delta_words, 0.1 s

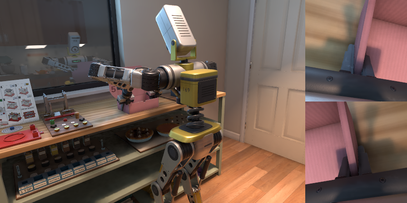R -29 429 1550, -30 86 42, 81 -1 59, 9. L -228 430 1400, -30 86 41, 81 0 59, 9. Base. Camera 453, -1 27 96, 100 4 0

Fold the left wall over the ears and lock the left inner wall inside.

R right 2 up 7 tipaway 0 open 16 L right 3 up 3 away 1 tipaway 1 open 12 B500500500
